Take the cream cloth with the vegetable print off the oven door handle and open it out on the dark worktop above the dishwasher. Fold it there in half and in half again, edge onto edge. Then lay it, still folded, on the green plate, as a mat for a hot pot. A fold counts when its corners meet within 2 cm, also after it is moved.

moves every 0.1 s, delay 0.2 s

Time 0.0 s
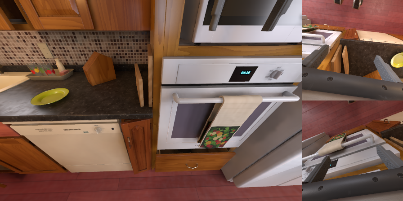C536 R550501323500600500400500509110e578471260 L476483317500600500400500509110e441463264 E505537

hold
E501491
E503467
E506433
E509401
E511378
E512371
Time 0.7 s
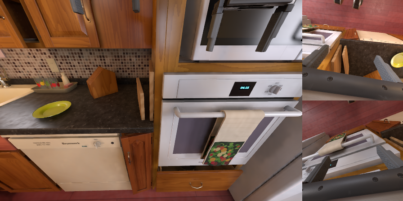C523 R552506320500600500401500511110e579476257 L478488316500600500401500511110e441468264 E507524

E512380
E509405
E506440
hold
hold
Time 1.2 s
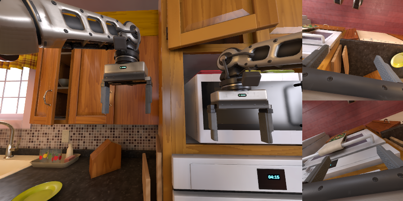C490 R557520318500600500401500517110e580489254 L483502318500600500401500517110e444482268 E510490

hold
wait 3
E500501
E500516
E500545
E500578
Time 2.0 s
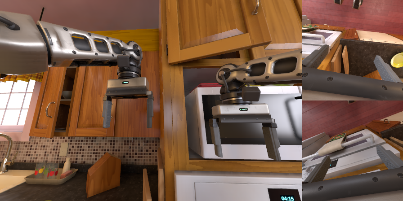C488 R558521318500600500402500517110e580490254 L483503318500600500402500517110e444483269 E510488

E500603
E500611
E500598
E500568
hold
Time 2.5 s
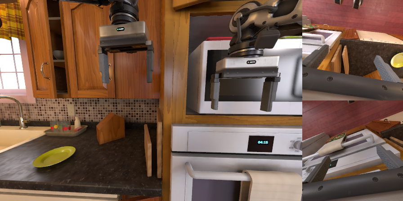C513 R558510316500600500401500517110e580480252 L483492316500600500401500517110e444473267 E510514

hold
hold
hold
hold
hold
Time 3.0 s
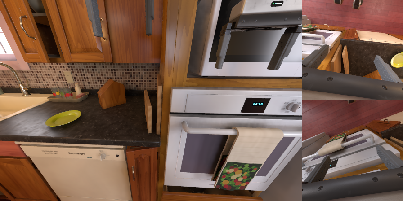C524 R558506317500600500401500517110e580475252 L483488317500600500401500517110e444468267 E510524

hold
R500502500 L500502500
R500507500e500507500 L500507500e500507500
R500513500e499514500 L500513500e501514500
R500518500e499519500 L500518500e501520500
R500522500e501521500 L500522500e499521500
R500527500e503522499 L500527500e496521499
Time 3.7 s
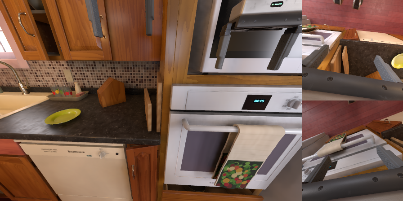C524 R558506317500600500401500517110e580475252 L483489317500600500401500517110e444468267 E510524

R500525500e502521500 L500525500e497520499
R500521500e501521500 L500521500e499520500
R500520500e500521500 L500520500e500520500
R500521500e500521500 L500521500e500521500
R500521500e500521500 L500521500e500521500
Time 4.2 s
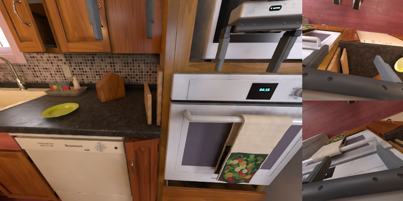C524 R558508317500600500401500517110e581476252 L483490317500600500401500517110e443468267 E510524

R500519500e499520500 L500519500e501521500
R500519500e499520500 L500519500e501521500
R500521500e500521500 L500521500e500521500
R500521500e500521500 L500521500e500521500
R500520500e500521500 L500520500e500521500
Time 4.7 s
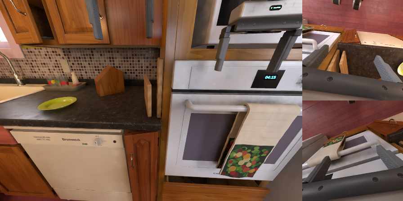C524 R558508317500600500401500517110e581476252 L483490317500600500401500517110e443468267 E510524

R500520500e500521500 L500521500e500521500
R500520500e500521500 L500520500e500521500
R500520500e499520500 L500519500e501521500
R500516500e498520501 L500516500e503521501
R500511500e497516501 L500511500e504517501
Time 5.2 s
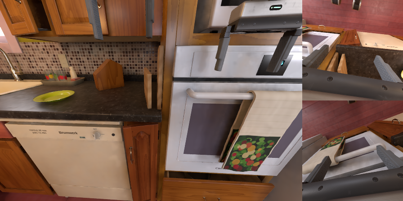C524 R558508317500600500401500517110e581476252 L483490317500600500401500517110e443468267 E510524

L500505500e502508501
hold
hold
hold
hold
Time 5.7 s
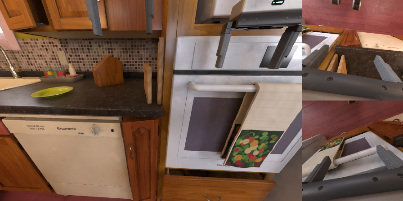C524 R558506317500600500401500517110e580475252 L483488317500600500401500517110e444468267 E510524

R504502498500501501500 L494502501501498499497
R509504496501502503500e516505495 L487504504502495499489e480502501
R516505492502503505500e529511491 L476507507504492498500e467504502
R523507489503504506500e537516488 L467510509505489496489e457507501
R529509486503506508500e541519482 L458511511506485495500e448512500
R533510484503507509500e543523479 L452513513507483495490e445518501
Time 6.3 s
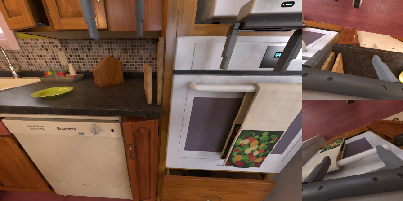C524 R563508314495600502402494520110e591479248 L475491319502600504400502508088e431470267 E510524

R536510484503507509500 L449514515508483495500e445524502
R536511483504507509500 L449514514508483495489e449529503
R535511483504507509500e534531476 L449514514507482495500e454533503
R535510484503507510500e531534479 L449514514507482495489e458534502
R536510484503508510500 L449514515508482495500e463532497
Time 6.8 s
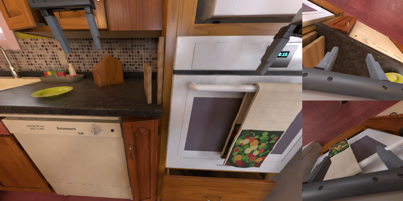C524 R581513305479597511408477532110e612493236 L449498326509598520403513478067e402483268 E510524

R535510483503507509500 L448514514508482495489e467533495
R535510483504507509500 L448513513507483495500e472532494
R536510485504507509500 L448514515507483495490e476533495
R536509484503507509500e513533485 L448514514508482496500
R536509484503507509500e511533487 L448514514508482496489
